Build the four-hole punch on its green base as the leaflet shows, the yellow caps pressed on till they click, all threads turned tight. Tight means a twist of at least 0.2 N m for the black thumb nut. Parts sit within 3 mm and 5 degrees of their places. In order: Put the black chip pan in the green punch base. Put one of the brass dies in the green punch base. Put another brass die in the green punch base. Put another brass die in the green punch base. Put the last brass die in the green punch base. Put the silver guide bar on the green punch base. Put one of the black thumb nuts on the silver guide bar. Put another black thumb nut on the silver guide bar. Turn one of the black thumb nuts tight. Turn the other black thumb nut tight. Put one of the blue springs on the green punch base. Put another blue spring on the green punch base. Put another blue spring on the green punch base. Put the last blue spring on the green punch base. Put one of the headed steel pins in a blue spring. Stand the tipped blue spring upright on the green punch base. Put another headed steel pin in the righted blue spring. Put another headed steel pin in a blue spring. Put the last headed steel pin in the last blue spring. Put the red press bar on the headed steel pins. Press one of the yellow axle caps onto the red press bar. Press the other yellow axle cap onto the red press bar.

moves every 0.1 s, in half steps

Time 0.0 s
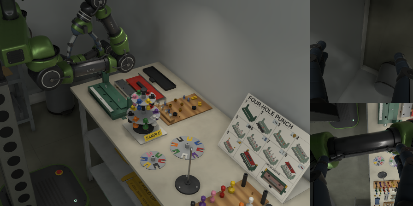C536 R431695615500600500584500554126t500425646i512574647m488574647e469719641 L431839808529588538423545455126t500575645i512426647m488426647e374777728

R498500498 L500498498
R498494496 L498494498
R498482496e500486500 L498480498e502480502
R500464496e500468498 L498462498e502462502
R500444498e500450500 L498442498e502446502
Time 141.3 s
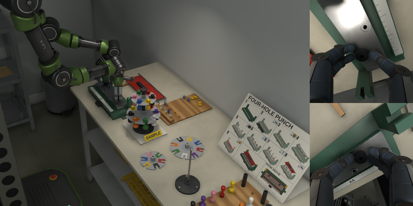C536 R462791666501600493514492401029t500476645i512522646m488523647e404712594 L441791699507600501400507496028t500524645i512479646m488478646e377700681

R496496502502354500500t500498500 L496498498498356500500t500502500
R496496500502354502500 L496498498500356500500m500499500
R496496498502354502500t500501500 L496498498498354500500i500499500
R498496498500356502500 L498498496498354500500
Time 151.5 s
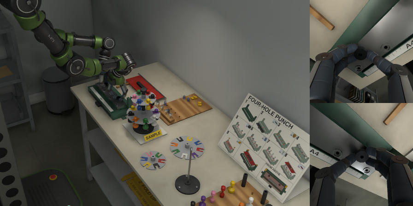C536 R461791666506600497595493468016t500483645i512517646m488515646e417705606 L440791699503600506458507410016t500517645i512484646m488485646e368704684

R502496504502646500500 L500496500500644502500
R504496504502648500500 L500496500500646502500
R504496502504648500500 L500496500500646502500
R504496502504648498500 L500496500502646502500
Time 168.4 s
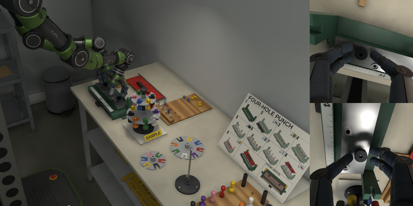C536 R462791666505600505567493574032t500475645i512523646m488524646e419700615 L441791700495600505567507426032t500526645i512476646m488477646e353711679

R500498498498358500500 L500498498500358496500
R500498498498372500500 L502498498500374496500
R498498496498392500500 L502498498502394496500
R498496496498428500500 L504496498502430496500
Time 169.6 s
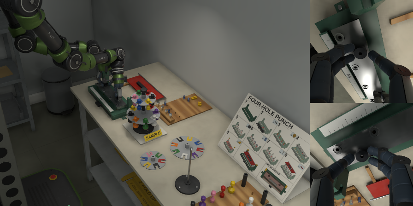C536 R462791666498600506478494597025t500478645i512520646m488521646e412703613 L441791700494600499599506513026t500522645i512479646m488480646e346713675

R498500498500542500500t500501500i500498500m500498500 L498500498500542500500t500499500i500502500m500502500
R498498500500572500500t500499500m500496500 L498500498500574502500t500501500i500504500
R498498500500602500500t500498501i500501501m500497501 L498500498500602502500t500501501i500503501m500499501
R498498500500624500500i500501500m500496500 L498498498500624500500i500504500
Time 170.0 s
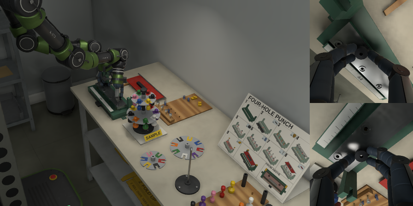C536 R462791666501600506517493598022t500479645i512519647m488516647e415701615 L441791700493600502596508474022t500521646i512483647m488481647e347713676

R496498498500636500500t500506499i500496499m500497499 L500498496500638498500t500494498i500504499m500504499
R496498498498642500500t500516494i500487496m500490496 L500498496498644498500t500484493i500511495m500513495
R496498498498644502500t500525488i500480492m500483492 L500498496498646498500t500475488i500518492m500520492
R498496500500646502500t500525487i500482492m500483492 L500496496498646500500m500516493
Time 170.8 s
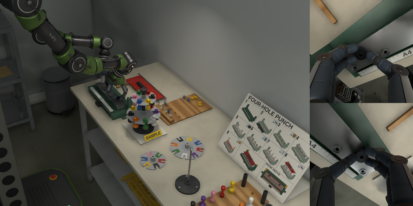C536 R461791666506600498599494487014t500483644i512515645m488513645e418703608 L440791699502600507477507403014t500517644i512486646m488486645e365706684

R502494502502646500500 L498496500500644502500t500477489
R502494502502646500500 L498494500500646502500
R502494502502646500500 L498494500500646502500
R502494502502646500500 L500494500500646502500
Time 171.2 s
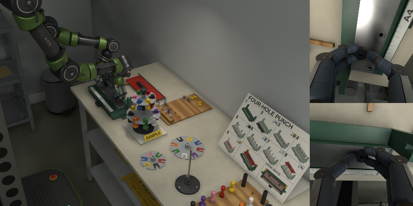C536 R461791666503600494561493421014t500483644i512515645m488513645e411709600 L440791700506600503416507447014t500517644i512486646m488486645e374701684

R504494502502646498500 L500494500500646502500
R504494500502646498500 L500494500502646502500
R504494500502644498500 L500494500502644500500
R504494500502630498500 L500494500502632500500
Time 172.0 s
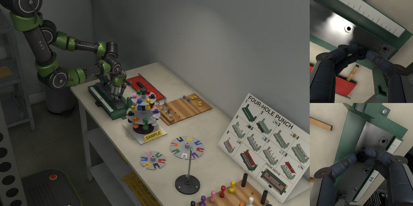C536 R462791666496600495451493413013t500484644i512515645m488513646e399713591 L440791700504600496418506557014t500517644i512486646m488486645e372703677

hold
hold
Rt500522489i500481492m500481491
R498498498500500500500 L498498498500500500500
hold
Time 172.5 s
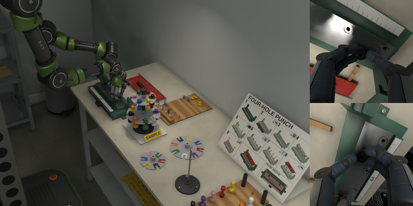C536 R462791666496600495449493414013t500484644i512515645m488513645e399713591 L440791700504600496419506559014t500517644i512486646m488486645e372703677

hold
hold
R500496498500496498500t500520491i500483493m500483492 L500496498502498498500t500480491i500517492m500516493
R502494498500492498500t500509496i500492497m500492497 L500494498502492498500t500491496i500508497m500507497
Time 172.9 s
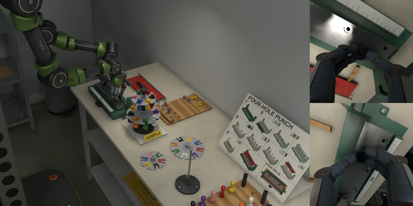C536 R462791666496600495450493414014t500483644i512515645m488513645e399713591 L440791700504600495419506558014t500517644i512486646m488486645e372703677

R502492498500478498500t500499500i500501500m500501500 L500494496504478498500t500501500i500499500m500499500
R502494498500458498500t500498500i500502500m500502500 L500494496504458498500t500502500i500498500m500498500
R500494498500424498500t500498500i500503500m500503500 L500496496502426498500t500502500i500497500m500497500
R498496498500392500500t500497500i500503500m500503500 L500498498502394498500t500503500i500496500m500497500
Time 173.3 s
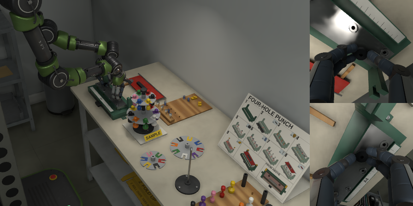C536 R462791666498600493472493404020t500480644i512518646m488517646e400713592 L440791699506600498407506537020t500520644i512484646m488482646e374702678

R498498498502370500500t500495500i500505500m500506500 L500498498500370500500t500505500i500493500m500495500
R498500500502358502500t500494501i500505501m500507501 L500498498500360500500t500506501m500495501
R496500500504356502500t500494501 L500496500500356500500i500495501
R496496502504354500500t500497501m500503500 L498498498500356500500t500501501m500497501
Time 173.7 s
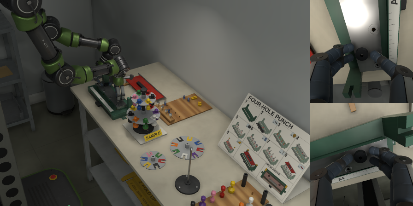C536 R462791666503600493544493411032t500474645i512523647m488523647e406711596 L441791699506600503407507465032t500526645i512477646m488478646e377700682

R496496500502354500500t500501500m500501500 L498498498500354500500
R496496500502354500500t500502500i500501500 L496498498498354500500m500499500
R496496498500354502500 L496498498498354500500
R496498498500356502500 L498498498498356500500
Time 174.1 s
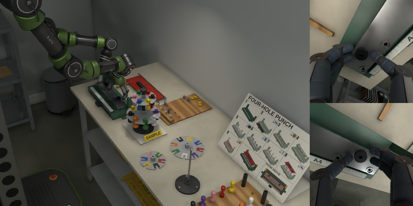C536 R462791666507600498594493468032t500475645i512524647m488524647e414707603 L441791699503600507458507409031t500525645i512476647m488476647e371703685

R498496498498356502500 L498498498498356498500
R498498498498356502500 L498498498498356498500
R498496498498354502500 L498498498500354498500
R498496496500354502500 L498498498500354498500
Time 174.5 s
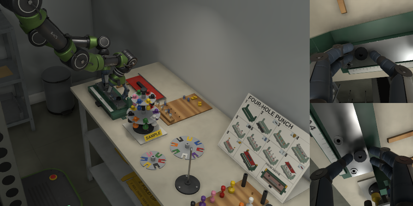C536 R462791666506600503590493543032t500475645i512524647m488524647e420701612 L441791700497600507534507406031t500525645i512476647m488476647e360708682

R498496496500354500500 L500498498500354498500
R498498496500356500500 L500498498500356498500
R498498498498356500500 L500498498500356498500
R498498498498358500500 L500498498500358496500
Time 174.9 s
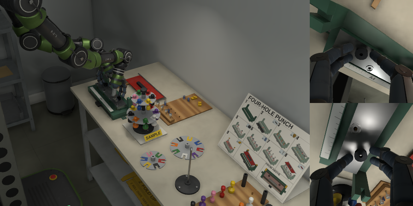C536 R462791666503600507543493590032t500475645i512524647m488524647e418700616 L441791700493600504585508448031t500525645i512476647m488476647e350712678

R498498498498372500500 L502498498500372496500
R498498496498392500500 L502498498500394496500
R500496496498428498500 L504496498500430496500
L502498498
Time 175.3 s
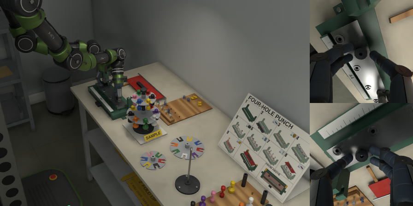C536 R462791666498600506483494598032t500475645i512524647m488524647e413703614 L441791700493600499600507507031t500525645i512476647m488476647e346713675

L500498498502484498500
hold
hold
hold
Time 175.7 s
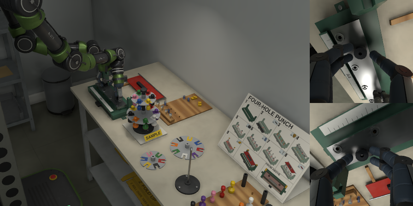C536 R462791666498600506476494597032t500475645i512524647m488524647e412704613 L441791700494600500599506514031t500525645i512476647m488476647e346713674

R498500498500502500500t500503500i500496500m500496500 L498498498500502500500t500496500i500505500m500504500
R498500498500508500500t500508500i500493500m500493500 L498498498500508500500t500490500i500506500m500510500
R498498498500522500500t500506499i500494499m500495499 L498498498500522502500t500493500m500505500
R498498498502542500500t500502500i500497500m500497500 L500498498500542502500t500495500i500506500m500505500
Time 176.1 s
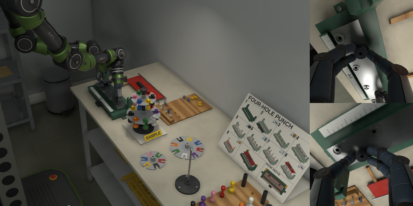C536 R462791666499600506482494598021t500481645i512519646m488519646e412703614 L441791700494600500599506508020t500519646i512482647m488482647e346713675

R498498500502572500500t500504500i500499500m500495500 L498500498500572502500t500499500i500501500m500501500
R498498500500602500500t500499500 L498500496498602500500t500489496i500508497m500509497
R496498500500624502500t500501500m500498500 L498500496498626500500t500480491i500515494m500516494
R494498499500638502500t500511496i500491497m500494497 L498500496498638500500t500475487i500518492m500519492
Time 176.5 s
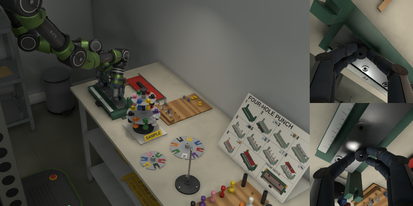C536 R462791666502600506534493594020t500480645i512518647m488515646e416701616 L441791699493600503590508457016t500517645i512484646m488484646e349713677

R496498498500642502500t500521491i500484494m500487494 L498498496498644498500t500476488i500516493m500517493
R496496500498644502500t500527487i500480492m500482492 L498496498498646498500i500517493m500518492
R498496502500644502500t500525488i500481492m500484493 L496496498498646498500t500476488i500518492m500520491
R498494502500646502500i500481492m500484493 L498496498498646500500t500475488
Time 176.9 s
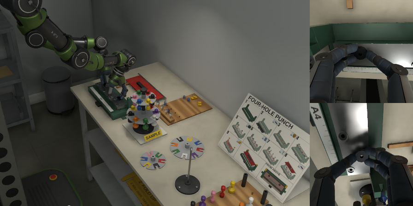C536 R462791666506600503589494544014t500483644i512515646m488512645e420700614 L441791699498600507535507407015t500517644i512484646m488484646e357710681

R500494502500646500500i500481492 L498496500498646500500
R500494504500644500500 L498496500498644502500i500521492
R500494504500620502500 L502496500498620502500i500522491m500517493
R500494504502592502500 L502496500500592502500m500516493
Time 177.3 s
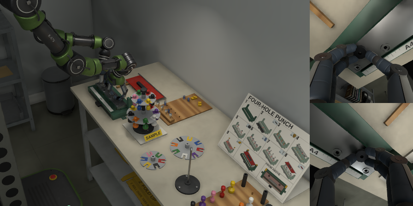C536 R461791666506600497596494474014t500483644i512515646m488513645e417705607 L440791699502600506465506407013t500515644i512483646m488488645e367705684

R500494502502568500500 L504496500500568500500m500515494
R500500498500476498500 L500498498500476500500
hold
hold
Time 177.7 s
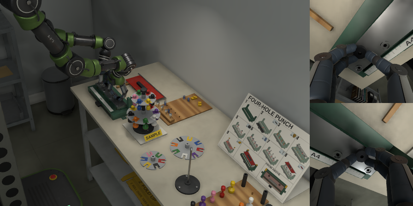C536 R461791666506600497596494474013t500483644i512515646m488512645e416705605 L440791699502600506466506406013t500515644i512483646m488487646e369704685

hold
hold
R500498498500498500500 L500498498502502500500t500488495i500511496m500509497
R502498500500502500500 L500498498502504498500t500499500i500500501m500501500
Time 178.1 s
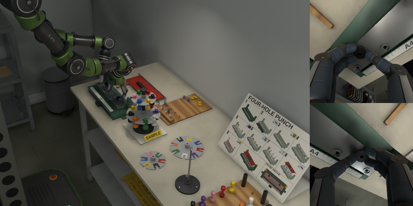C536 R461791666506600498597494478013t500483644i512515646m488512645e417705606 L440791699502600506469506405014t500515644i512483646m488486646e368705684

R502496500502506500500 L502498498502506498500t500501500i500499500m500499500
R502496500502510500500 L502498500500510500500t500503500i500497500m500498500
R502496502502520500500 L502498500500522500500t500503499i500497499m500497499
R502496502502538498500 L502498500500540500500t500506500i500494500m500493500
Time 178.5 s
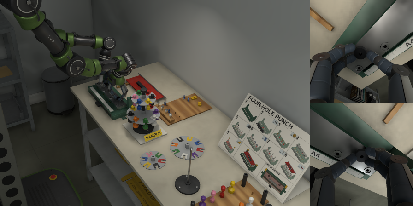C536 R461791666505600498596495471013t500483644i512515646m488513645e417705606 L440791699502600506462506408021t500519644i512480646m488482646e369704684

R502496502502570498500 L500498498502570500500t500507501i500496500m500492500
R502494502502600498500 L500498498502600500500t500505501m500492500
R504494502500622498500 L496498498502622502500m500497500
R504494502500632500500 L498498500500632502500
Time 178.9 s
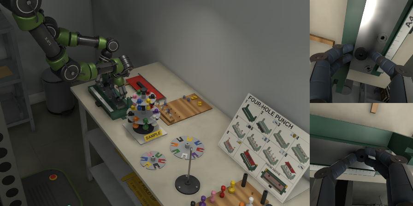C536 R461791666504600495569493428013t500483644i512515646m488512645e412708600 L440791699506600505421508439032t500524645i512476647m488475646e374702684

R504494502502636500500 L496498500500636502500m500501500
R504494502502638498500 L498498500500636502500
R504494502502638498500 L496498498500638502500
R506494499502636498500 L496498498502634502500
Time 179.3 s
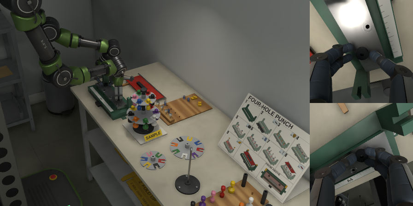C536 R461791666500600493513493401013t500483644i512515646m488513645e404712594 L441791700507600500400507498031t500524645i512476647m488476646e376700681

R504494500502622498500 L496498500502622502500
R504494500504602496500 L498496500502602502500
R504494500502568496500 L498498500502568502500
R502494500502538496500
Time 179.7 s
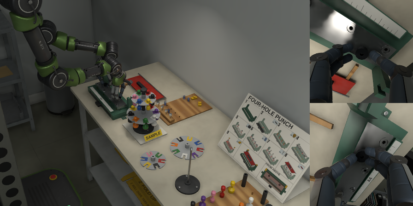C536 R462791666496600495454494412014t500483644i512515646m488514646e400713591 L440791700506600497417506556031t500524645i512476647m488476646e372703677

hold
R498498498500498500500 L498498500500498500500
Ri500481491m500481491
hold
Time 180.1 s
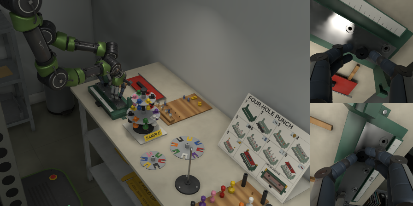C536 R462791666496600495453494412014t500484644i512515646m488514646e399713591 L441791700505600497418506557031t500524645i512476647m488476646e372703677

L498498498
hold
R498498498500500500500t500518492i500485494m500486494 L498498498500498500500
R500498498500498500500t500506498i500495498m500495498 L498498498500496500500
R500498498500496500500t500499500i500501500m500501500 L498498498500494500500
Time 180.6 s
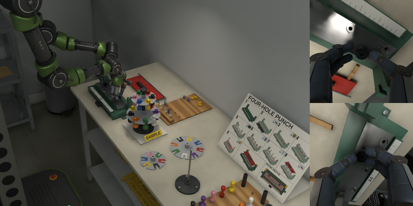C536 R462791666496600495453494412014t500483644i512515646m488514646e399713591 L440791700505600497417506556031t500524645i512476647m488476646e372703677

R500498498500494498500t500498500i500502500m500502500 L496498498500494500500
R500498498500488498500t500497500i500503500m500503500 L496498498500488500500
R498498498500458498500t500496500i500504500m500504500 L496498498500460500500
R498496498498426498500t500494500i500507500m500507500 L496498498500424500500
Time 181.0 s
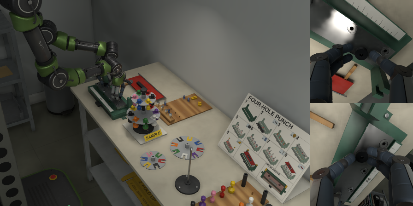C536 R462791666497600494460494409022t500480644i512519646m488518646e400713591 L440791699505600497414506550031t500524645i512476647m488476646e373703677

R498496500500398500500t500496500i500505500 L496498498500396500500
R498496500500390500500t500498501 L498498498498390500500
R500496504502414500500t500499501m500502501 L496498498498416500500
hold
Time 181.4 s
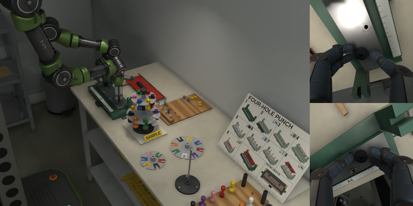C536 R462791666501600493515493401031t500475645i512523646m488524646e404712594 L440791699506600500400506495031t500524645i512476647m488476646e376700681

R498498502502478500500
L496498498500494500500
hold
R498498498
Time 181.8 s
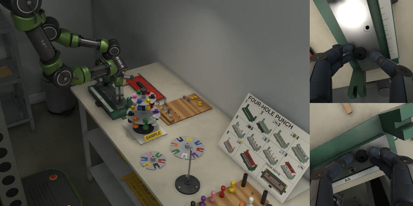C536 R462791666501600494521494402032t500475645i512524646m488524647e405712594 L440791699506600501401506490031t500524645i512476647m488476646e376700681

Rt500504500i500497501m500495500 Lt500497500i500504500m500504500
Rt500510500i500490501m500494500 Lt500490500i500510500m500511500
Rt500505500i500490500m500494500 Lt500494499i500505499m500504499
R498498498500502500500t500505500i500494500m500494500 Lt500499500i500503500m500502500
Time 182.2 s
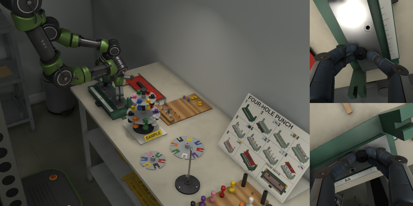C536 R462791666501600494521494402020t500481646i512517647m488519647e405712594 L440791699506600501401506490019t500519645i512483647m488482646e376700681

Rt500499500i500497500m500494500 L498498498500502500500t500498499i500502499m500502499
Rt500510496i500493497m500493497 Lt500487496i500510497m500511497
R498500498500502500500t500519492i500486494m500488495 Lt500477490i500518493m500518493
Rt500518493i500489495m500491495 Lt500475487i500520491m500521491
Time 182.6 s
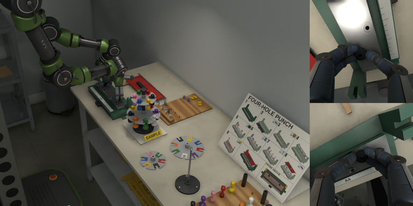C536 R462791666501600494520494402015t500482645i512514646m488516646e404712594 L440791699506600500401506491015t500516644i512486646m488483646e376700681

R498498498500504500500t500517493i500489496m500490496 L498496500500504500500t500476488i500518492
R498498498500512500500t500520492i500487495m500487495 L498496500500512500500m500521491
R498498498500520500500t500522490i500485494m500484494 L498496502500520500500
R498498498500520500500t500524489i500484493m500483493 L498496502502518500500i500516493
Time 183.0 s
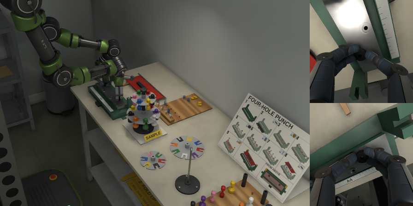C536 R462791667501600494515494401015t500483645i512513646m488516646e404712594 L440791699506600500400506495013t500515644i512488645m488483646e376700681

Rt500523489
hold
hold
hold
R498496498500512500500 L500496502500512498500
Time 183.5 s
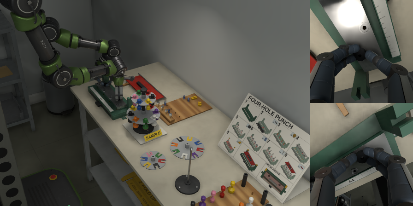C536 R462791667500600494510494401014t500483645i512512646m488516646e404712594 L440791699506600500400506500013t500515644i512488645m488483646e376701681

R498496498500524500500 L500496502500524498500
R498496498500534500500 L500496502500532498500
R496498498500536500500i500487495 L500496502500536500500i500514494m500522491
R494498499500526500500
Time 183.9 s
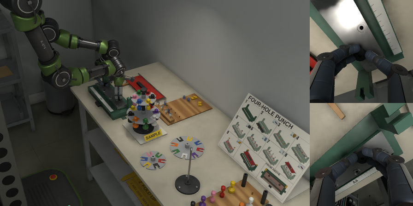C536 R463791666500600494496494400012t500484644i512509645m488517647e403712593 L440791699506600499401506513013t500516644i512489645m488483646e375701680

R494498499500516500500t500520491i500492497m500480492 L500496502502518500500
hold
Rt500514494i500491496m500482493
Rt500513495i500492496m500483494
